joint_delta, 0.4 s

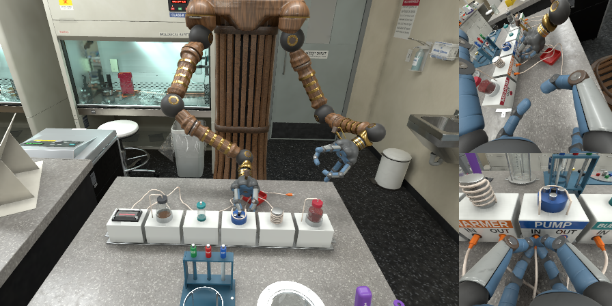R joints 22 57 -120 84 -13 -68 -114, 773 9 47, 87 3 -49, -33 -72 -62, 3, tips 0 -9 178, 11 2 178, 0 13 178, -13 0 179. L joints 82 28 -66 94 84 -94 35, 615 329 192, 22 -82 -53, -85 -43 30, 35, tips 0 27 163, 146 0 157, 0 -27 163, -146 0 158. Torso joints 490. Base. Camera 1659 -48 812, -88 -2 -47, -3 100 2

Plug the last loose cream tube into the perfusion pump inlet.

R500499500500502498499497t500529478i458498463m499458464r545500461 L499501500499500500500501t500500500i500500500m500499499r500500500 B499500500
